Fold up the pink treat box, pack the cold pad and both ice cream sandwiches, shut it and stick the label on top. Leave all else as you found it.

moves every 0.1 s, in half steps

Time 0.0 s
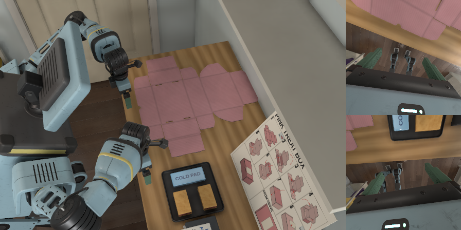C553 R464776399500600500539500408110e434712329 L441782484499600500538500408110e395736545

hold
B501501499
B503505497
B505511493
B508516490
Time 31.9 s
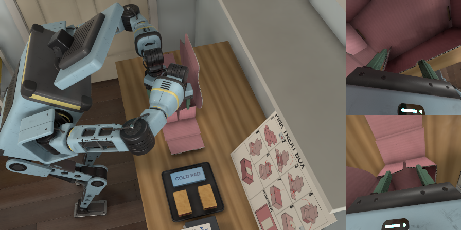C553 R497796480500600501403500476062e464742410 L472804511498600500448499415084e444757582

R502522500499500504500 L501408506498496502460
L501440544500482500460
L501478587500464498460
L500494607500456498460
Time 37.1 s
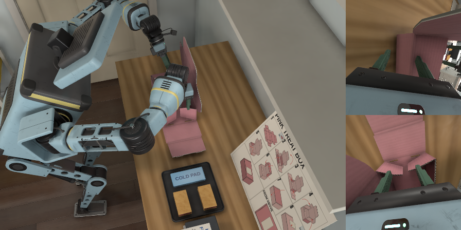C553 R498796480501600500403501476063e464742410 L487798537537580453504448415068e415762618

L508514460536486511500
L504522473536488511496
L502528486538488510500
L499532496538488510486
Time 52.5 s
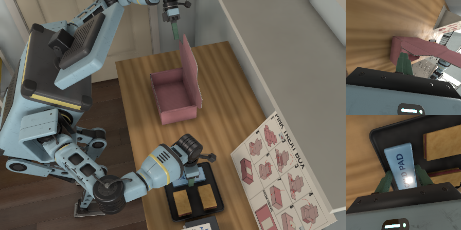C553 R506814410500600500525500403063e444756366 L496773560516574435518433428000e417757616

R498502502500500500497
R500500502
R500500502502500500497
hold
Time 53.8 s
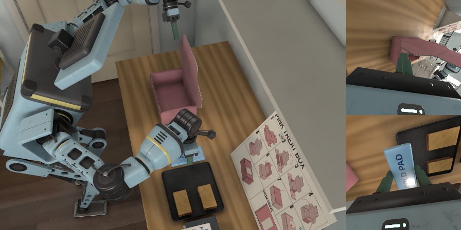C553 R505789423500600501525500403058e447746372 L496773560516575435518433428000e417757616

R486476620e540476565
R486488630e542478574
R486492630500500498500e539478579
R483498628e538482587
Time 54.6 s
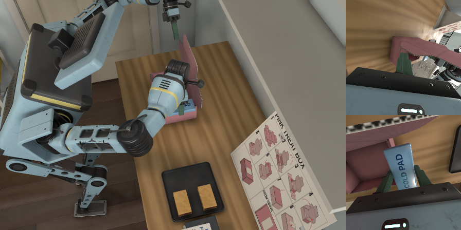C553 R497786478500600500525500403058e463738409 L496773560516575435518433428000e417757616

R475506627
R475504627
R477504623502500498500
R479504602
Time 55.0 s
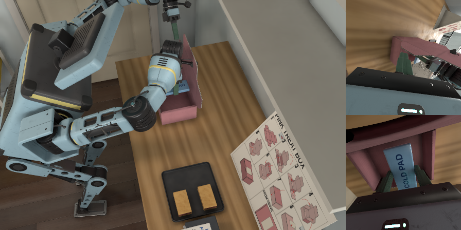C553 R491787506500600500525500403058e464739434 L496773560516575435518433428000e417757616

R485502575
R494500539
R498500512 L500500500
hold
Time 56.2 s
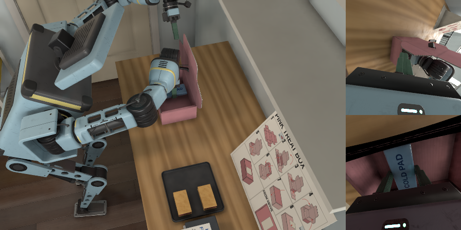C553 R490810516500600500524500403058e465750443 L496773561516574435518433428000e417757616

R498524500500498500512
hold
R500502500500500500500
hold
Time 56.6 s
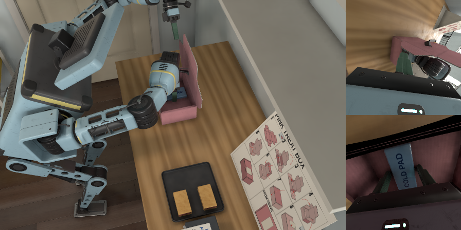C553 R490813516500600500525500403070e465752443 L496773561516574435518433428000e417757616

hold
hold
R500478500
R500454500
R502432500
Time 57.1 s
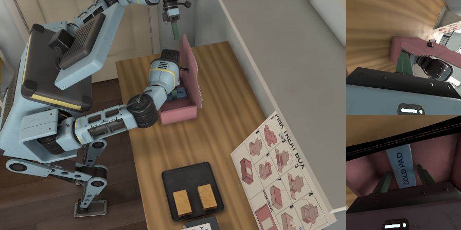C553 R490809516501600500525500403070e465749443 L496773561516574435518433428000e417757616

R502418500
R502412500
R503420491500502500494
R510448448500504500500
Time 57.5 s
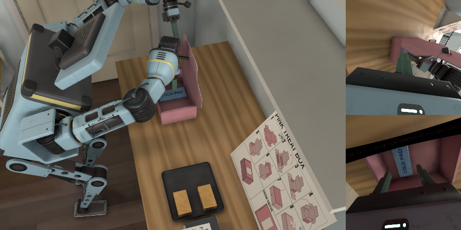C553 R490791515501600501525500403064e463741443 L496773561516574435518433428000e417757616

R519478398500508500500e509480403
R523492373500508502500e506486382
R522494371500508502500
R521494373498508500500
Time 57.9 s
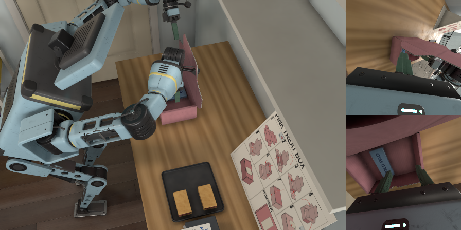C553 R494787491500600501519501402064e464738419 L496773560516574435518433428000e417757616

R521494373498510500500
R518494372500512502500
R517496372500518502500e470504399
R513498373498538500500e463500405
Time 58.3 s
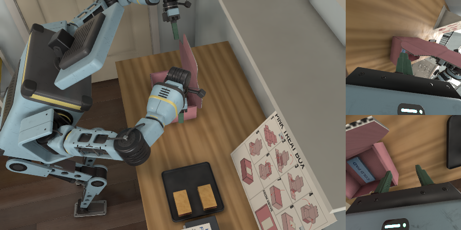C553 R499786463500600501509501400064e459739396 L496773561516574435518433428000e417757616

R507498373498558500500e458502409
R502500372498566500500e454510412
R502502370500568500500e451512417
R502504370500570500500e448512423
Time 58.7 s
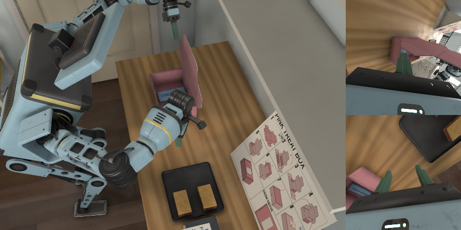C553 R500786435500600501463501407064e449741377 L496773561516574435518433428000e417757616

R502506372498568500500e447516431
R503508374498566500500e448518439
R502510372498568498500e449520445
R502514372498568498500e452520453
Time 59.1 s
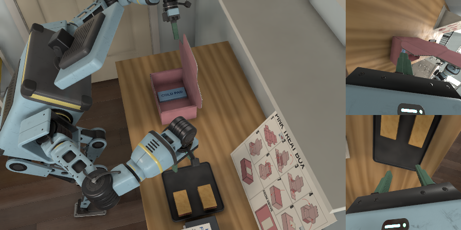C553 R501788407500600500422501437064e438745363 L496773561516574435518433428000e417757616

R501514376500564500500
R502510396500554500500
R500508425498540500500
R502504459498522500500
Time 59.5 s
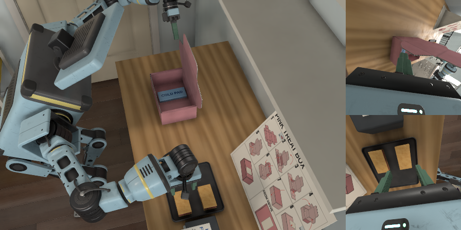C553 R501790384500600501403500474064e430749356 L496773561516574435518433428000e417757616

hold
hold
hold
hold
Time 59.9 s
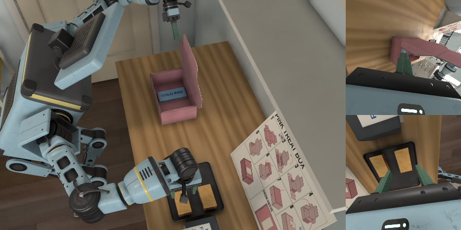C553 R501790382500600501403500477064e430749356 L496773561516574435518433428000e417757616

hold
R500500502
hold
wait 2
R498526502500500500496
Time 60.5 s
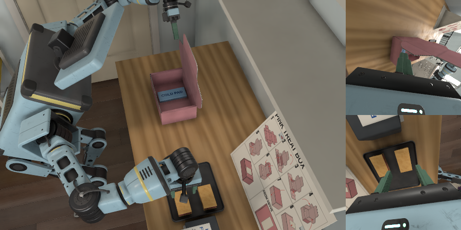C553 R501790383500600500403500477064e430749356 L496773561516574435518433428000e417757616

R498552502500498500500
R498568500
R498574500500498500500
R498572500e493514495
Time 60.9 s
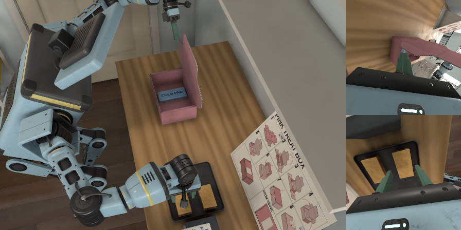C553 R501804383500600500403500476060e429754355 L496773561516574435518433428000e417757616

R498562500
R498538500
R500520500
R500508500
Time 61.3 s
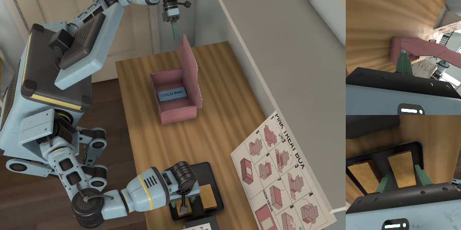C553 R501813383500600500403500476060e429756354 L496773561516574435518433428000e417757616

hold
R500500500500500500483
hold
hold
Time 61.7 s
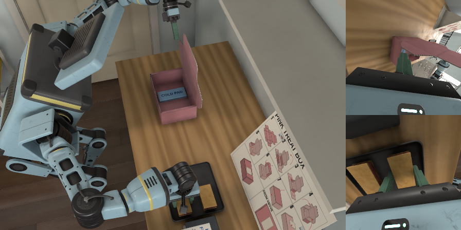C553 R501814383500600500403500476049e429756354 L496773561516574435518433428000e417757616

hold
hold
hold
R501476506
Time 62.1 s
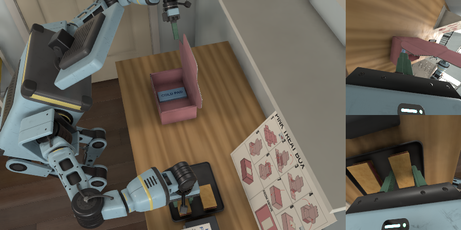C553 R501814383500600500403500476044e429756354 L496773561516574435518433428000e417757616

R502446512
R501416522
R501402530500498500500
R500412553500480500500e517462520
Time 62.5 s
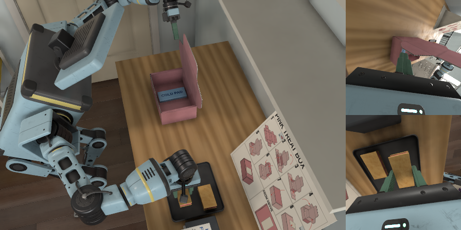C553 R501797388500600501403500475044e431751356 L496773561516574435518433428000e417757616

R499434573500460500500
R501458595500442500500
R501476611500430502500
R500486619500424502500
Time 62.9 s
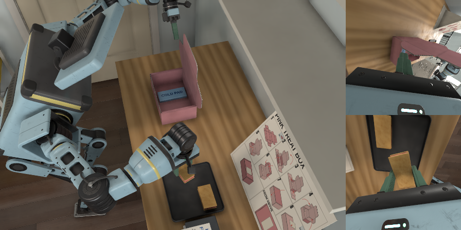C553 R500787407500600500421500439044e438745363 L496773561516575435518433428000e417757616

R501488621500426502500e549476557
R501492621500430500500e548478561
R501494623502432500500e549480569
R499498624502432502500
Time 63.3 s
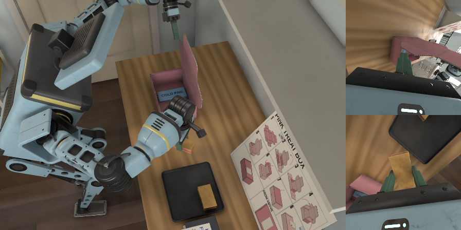C553 R500785434500600500465500406044e449740377 L496773561516575435518433428000e417757616

R499498622502434502500
R497500622500438500500
R495502622500444500500
R490504621502462500500e532492590
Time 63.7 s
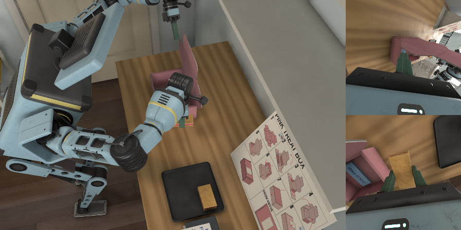C553 R500785461500600500511500401044e459740396 L496773561516575435518433428000e417757616

R484506620502480500500e524488591
R480506620500490498500
R480508617500492500500
R483506596500492500500
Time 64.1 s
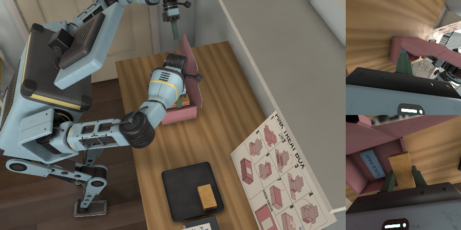C553 R495787487500600500522500403044e464738417 L496773561516575435518433428000e417757616

R487504571
R494502537502498498500
hold
hold
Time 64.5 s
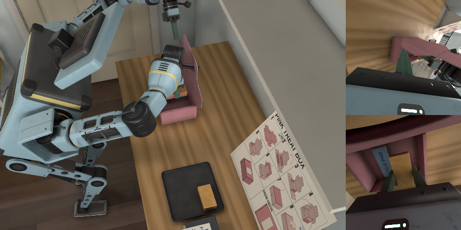C553 R494787497501600500525500403044e464739425 L496773561516575435518433428000e417757616

hold
hold
hold
R502526500
R504556499
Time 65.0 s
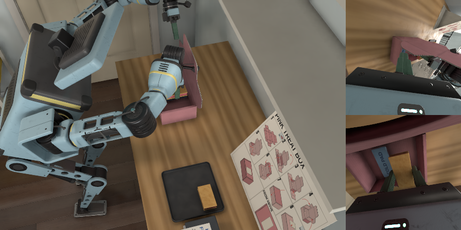C553 R494789497501600500525500403044e465740425 L496773561516574435518433428000e417757616

R504580499e510536496
R502586500e510538498
R498580500e508536499
R498566500e506532499
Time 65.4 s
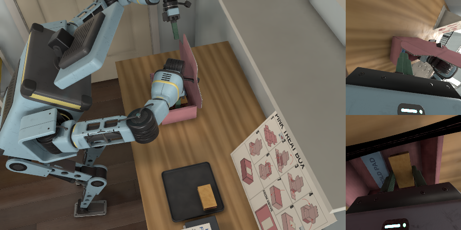C553 R495807497501600500525500403044e467748425 L496773561516574435518433428000e417757616

R498546500e504524499
R500522500500498500518e502512502
R500508500e500504498
Re500500502
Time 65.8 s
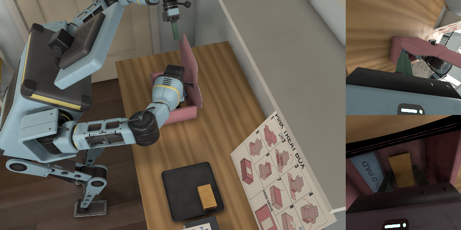C553 R494813497500600500525500403059e467751425 L496773561516574435518433428000e417757616

hold
hold
hold
R500478500
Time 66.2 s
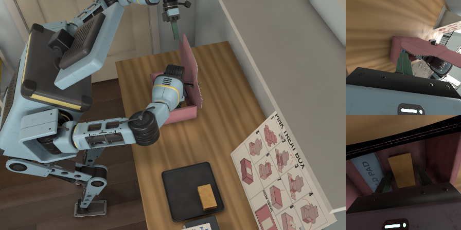C553 R494813497500600500525500403062e467751425 L496773561516574435518433428000e417757616

R500454498
R500432498
R500420500
R500414500500502500500
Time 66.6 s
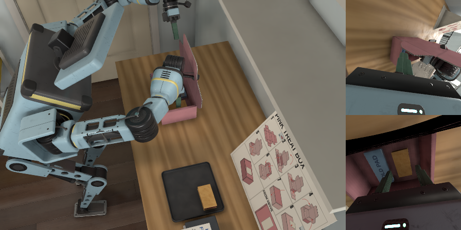C553 R494797496501600500525500403062e466745424 L496773561516574435518433428000e417757616

R501418492500502500503
R506446448500506502500e489468457
R515476403500510502500
R518490380500512500500
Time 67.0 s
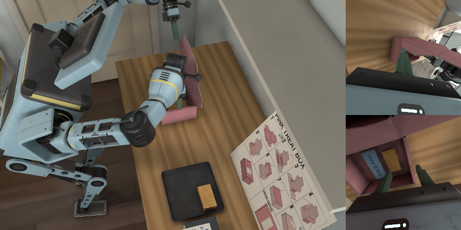C553 R496788482500600501520501402065e464739415 L496773561516574435518433428000e417757616

R518490380500514500500
R520492382500522500500
R524494383498532500500e471500416
R531498386498546500500e471502428
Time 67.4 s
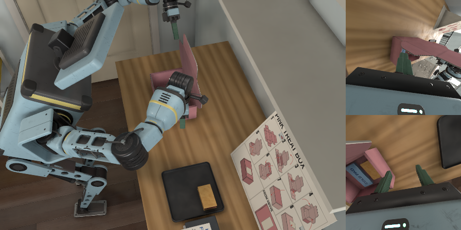C553 R501786457501600500500500400065e459740395 L496773561516574435518433428000e417757616

R535498385500558500500e472504436
R537502385500564500500e473506443
R537502385498566500500e474506451
R537504387498566500500e475508457
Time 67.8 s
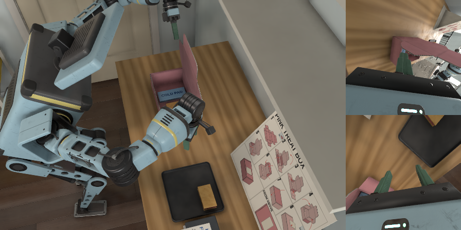C553 R509786432500600500454500411065e453741382 L496773561516574435518433428000e417757616

R539506387500564498500
R539510387500564498500
R537512387498564500500
R537512387498564500500
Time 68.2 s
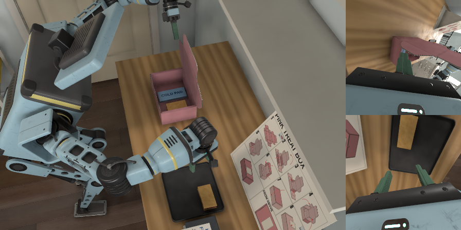C553 R518788407500600501417500444065e449744375 L496773561516574435518433428000e417757616

R536512391498562500500
R531512410498552498500e502502500
R522508434500538498500
R513502466500522498500
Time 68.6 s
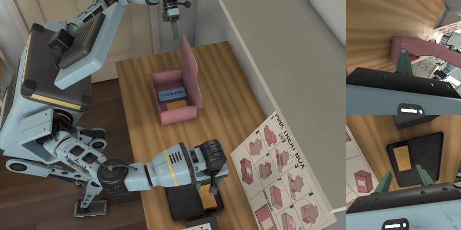C553 R524790389500600501403500476065e449745374 L496773561516574435518433428000e417757616

R504502489
hold
hold
R500524502500498500495
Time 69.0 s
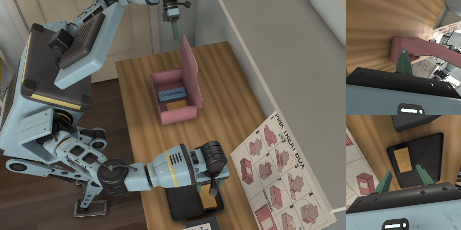C553 R524791388501600501403501477065e449745374 L496773561516574435518433428000e417757616

R500552502
R500570502500498500500
R500572502500498500500
R498570502500498500500
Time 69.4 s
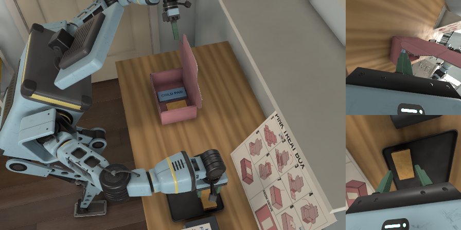C553 R524804389500600500403500476060e449751373 L496773561516575435518433428000e417757616

R498560500
R500540500
R500522500
hold
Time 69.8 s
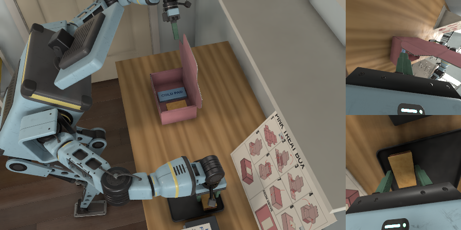C553 R524814389500600500403500476060e449755372 L496773561516574435518433428000e417757616

hold
R500500500500500500483
R500500500
hold
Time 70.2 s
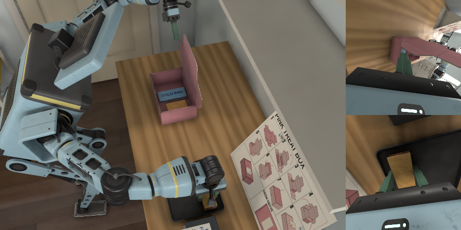C553 R524814389500600500403500476048e449755372 L496773561516574435518433428000e417757616

hold
hold
hold
hold
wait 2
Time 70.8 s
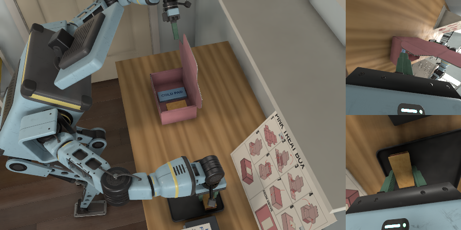C553 R524813389500600500403500476044e449755372 L496773561516574435518433428000e417757616

R500502500
hold
hold
R499476504
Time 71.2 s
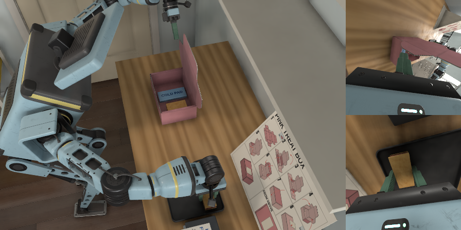C553 R524814389500600500403500476044e449755372 L496773561516574435518433428000e417757616

R498446510
R495412521e497458507
R489400532500496500500
R482410553500476500500
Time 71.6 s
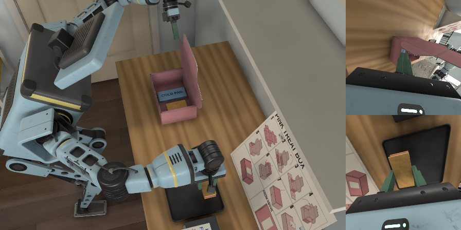C553 R522795395501600501404501472044e448748373 L496773561516574435518433428000e417757616

R477436574500454500500
R470462594500436502500
R465476611500426502500
R464486617500422502500e514482528
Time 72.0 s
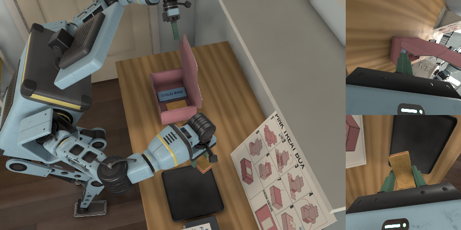C553 R515787416500600500429500430044e449743376 L496773561516575435518433428000e417757616

R462488619500422502500
R462492617500426502500
R462496619502428502500
R462498619502430502500
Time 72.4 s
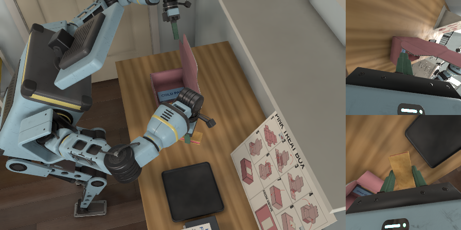C553 R506785442500600500478500402044e454741384 L496773561516575435518433428000e417757616

R462498621502432500500e528486562
R464500621500444500500
R468500620500458500500
R470504622500474502500
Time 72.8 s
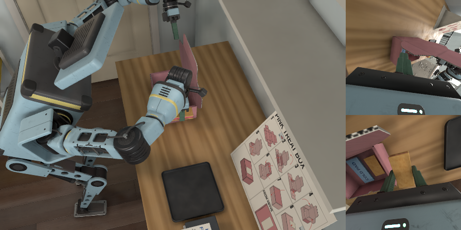C553 R499785466501600500514500401044e460739400 L496773561516575435518433428000e417757616

R474504621502488500500
R475506623502494500500e515494599
R477506623500496500500e508494606
R477504625500494500500e501496611
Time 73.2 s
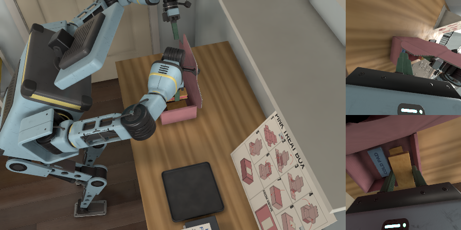C553 R494786492500600500521500402044e464738422 L496773561516575435518433428000e417757616

R476504619502494500500
R479504598502496498500
R485504573500496498500
R492502540
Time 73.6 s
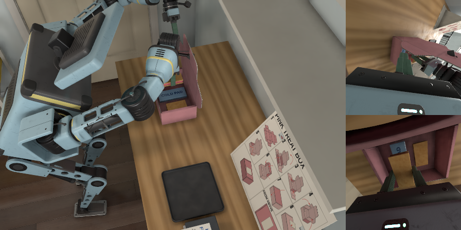C553 R489787514500600500525500403044e462739442 L496773561516575435518433428000e417757616

R498500512
hold
R502498498502500500500
R500502500
